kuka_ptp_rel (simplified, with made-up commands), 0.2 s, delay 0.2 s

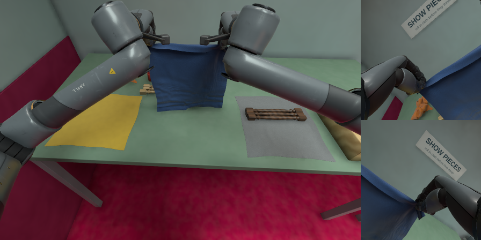R joints 59 59 -49 119 20 -77 72, 659 -131 302, 53 -3 -85, 85 -5 53, 0, tips 16 37 124, 24 49 124, 6 49 125, -13 48 121. L joints 53 45 -39 115 15 -78 60, 664 95 304, 53 -4 -85, -85 3 -53, 0, tips 17 -43 122, 24 -52 124, 6 -55 124, -13 -49 121. Torso joints 584. Base. Head 0 49. Camera 128 0 537, 66 0 -75, 0 -100 0

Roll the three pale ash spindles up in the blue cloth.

R: PTP_REL {A1 2.25, A2 -0.70, A3 -0.16, A4 -2.52, A5 -0.30, A6 0.70, A7 -0.40}
L: PTP_REL {A1 2.21, A2 -0.59, A3 0.31, A4 -2.99, A5 0.06, A6 2.25, A7 -0.92}
